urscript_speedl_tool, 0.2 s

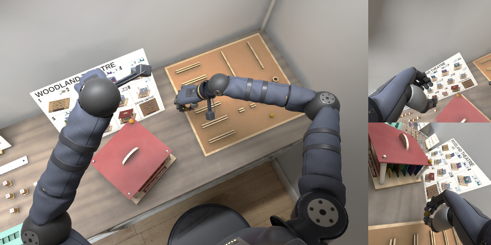R 8 960 400, 0 100 1, -99 0 12, 9, tips 14 35 124, 24 59 125, 5 59 125, -10 43 56, -22 42 51. L -201 637 300, 0 100 0, 56 0 -83, 30, tips 15 -24 124, 21 -69 126, 4 -69 125, -12 -70 122, -27 -72 109. Base. Camera 1083, 0 94 33, 100 0 0

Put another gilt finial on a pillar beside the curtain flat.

speedl(in_tool([0.206, 0.051, -0.075, 0.00, -0.01, 0.04]), a=5) # right
rq_move(255) # right
set_thumb([0.000, 0.000, 0.000]) # right
set_index([0.000, 0.000, 0.000]) # right
set_middle([0.000, 0.000, 0.000]) # right
set_ring([0.000, 0.000, 0.000]) # right
set_little([0.000, 0.000, 0.000]) # right
speedl(in_tool([0.000, 0.000, 0.000, 0.00, 0.00, 0.00]), a=5) # left
rq_move(177) # left
set_thumb([0.000, 0.000, 0.000]) # left
set_index([0.000, 0.000, 0.000]) # left
set_middle([0.000, 0.000, 0.000]) # left
set_ring([0.000, 0.000, 0.000]) # left
set_little([0.000, 0.000, 0.000]) # left
set_base([0.000, 0.000, 0.00])
